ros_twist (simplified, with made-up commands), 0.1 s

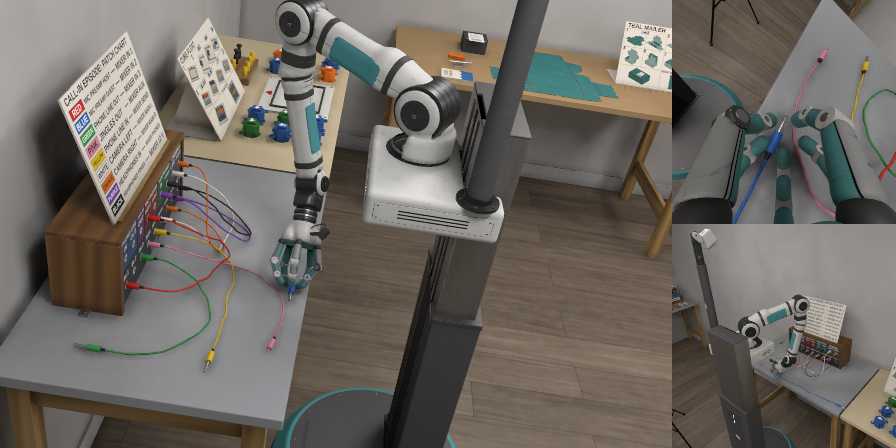R 300 50 39, 2 68 -73, 94 -26 -21, 39, tips 0 -27 146, 27 -9 147, 16 22 147, -17 22 147, -26 -9 146. Camera 221 1493 1169, 0 -84 -55, -99 -8 13

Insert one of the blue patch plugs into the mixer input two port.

twist: {linear: {x: 0.003, y: 0.006, z: -0.023}, angular: {x: 0.00, y: 0.00, z: 0.00}}
gripper: {position: 0.039}
thumb: {thumb_x: 0.000, thumb_y: 0.000, thumb_z: 0.000}
index: {index_x: 0.000, index_y: 0.000, index_z: 0.000}
middle: {middle_x: 0.000, middle_y: 0.000, middle_z: 0.000}
ring: {ring_x: 0.000, ring_y: 0.000, ring_z: 0.000}
little: {little_x: 0.000, little_y: 0.000, little_z: 0.000}
